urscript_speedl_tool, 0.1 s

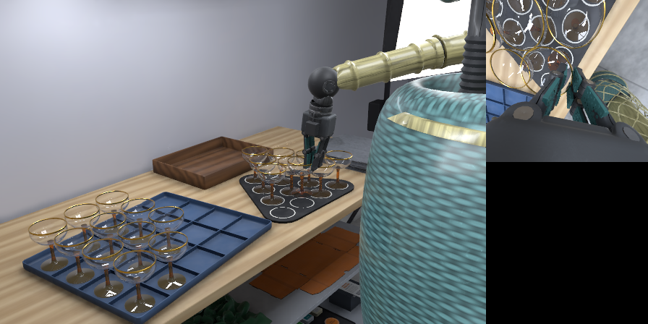R 187 486 1340, -10 99 7, 81 12 -57, 11. Camera 631, -1 34 94, 100 3 0

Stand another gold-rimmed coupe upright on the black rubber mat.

speedl(in_tool([0.001, 0.012, 0.062, 0.02, 0.05, -0.01]), a=5)
rq_move(255)
